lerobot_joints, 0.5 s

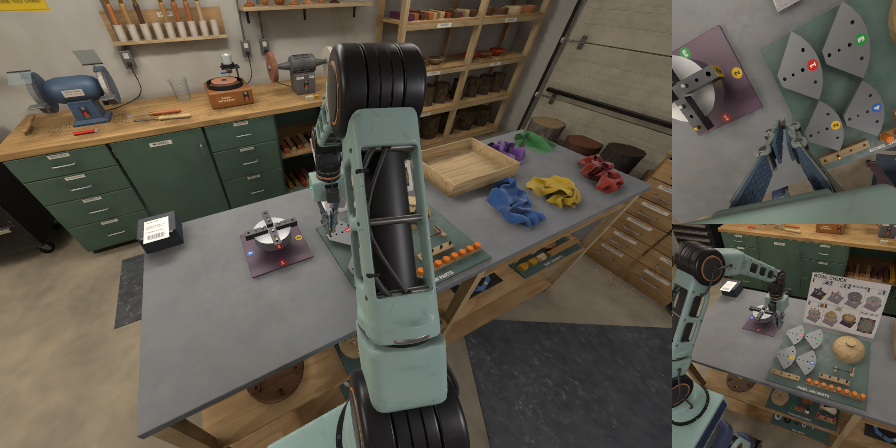R joints 17 36 3 93 -2 52 -4, 543 -140 149, -1 0 -100, -17 -99 0, 6. Torso joints 454. Base. Camera -5 100 716, 66 -31 -68, -43 -90 0
{"j1.pos": 17.3, "j2.pos": 36.0, "j3.pos": 2.9, "j4.pos": 92.7, "j5.pos": -2.3, "j6.pos": 51.8, "j7.pos": -3.9, "grip.pos": 5, "t1.pos": 453.9, "forward.pos": 0.0, "left.pos": 0.0, "turn_left.pos": 0.0}

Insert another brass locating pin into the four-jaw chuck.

{"j1.pos": 8.0, "j2.pos": 49.4, "j3.pos": 3.2, "j4.pos": 64.2, "j5.pos": -2.5, "j6.pos": 66.3, "j7.pos": 4.8, "grip.pos": 0, "t1.pos": 453.9, "forward.pos": -0.2, "left.pos": -0.1, "turn_left.pos": 0.0}
